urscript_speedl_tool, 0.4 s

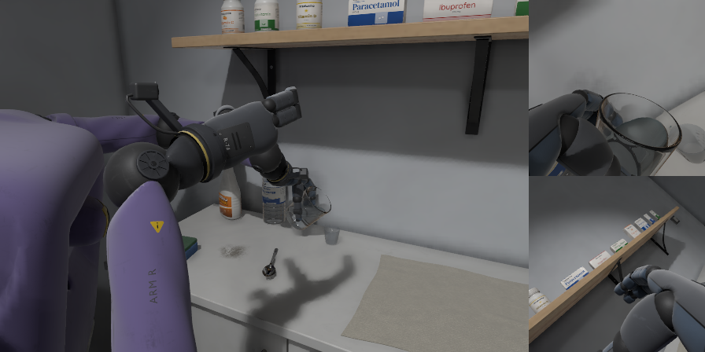R -13 61 517, 9 -6 99, 97 -20 -10, 83, tips 17 -11 104, 26 92 107, 7 92 107. L 96 358 895, 23 97 2, -42 12 -90, 68, tips 18 7 105, 26 -77 107, 7 -77 107. Camera 1237, -1 29 96, 100 2 0

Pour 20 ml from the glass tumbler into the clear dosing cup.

speedl(in_tool([0.000, 0.000, 0.000, 0.00, 0.00, 0.00]), a=5) # right
rq_move(0) # right
set_thumb([0.000, 0.000, 0.000]) # right
set_index([0.000, 0.000, 0.000]) # right
set_middle([0.000, 0.000, 0.000]) # right
speedl(in_tool([-0.003, 0.001, 0.015, 0.01, -0.18, 0.04]), a=5) # left
rq_move(91) # left
set_thumb([-0.002, 0.003, 0.000]) # left
set_index([0.000, 0.000, 0.000]) # left
set_middle([0.000, 0.000, 0.000]) # left
